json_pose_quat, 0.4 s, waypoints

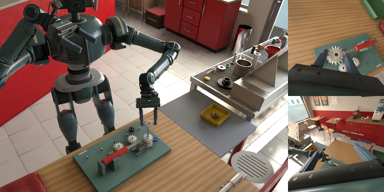R 438 -87 587, 69 62 -37, 70 -70 14, 110. L 535 150 178, 57 -24 -79, -37 -93 1, 54. Base. Camera 1228 -327 977, -67 43 -61, 50 86 5
{"right": {"position": [0.438, -0.087, 0.587], "rotation": [0.159, -0.748, -0.353, -0.539], "gripper": 0.110}, "left": {"position": [0.535, 0.150, 0.178], "rotation": [0.067, 0.929, -0.177, 0.319], "gripper": 0.054}, "base": [0.000, 0.000, 0.000]}

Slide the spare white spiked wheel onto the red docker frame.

{"right": {"position": [0.439, -0.087, 0.587]}, "left": {"position": [0.535, 0.150, 0.156], "gripper": 0.048}}
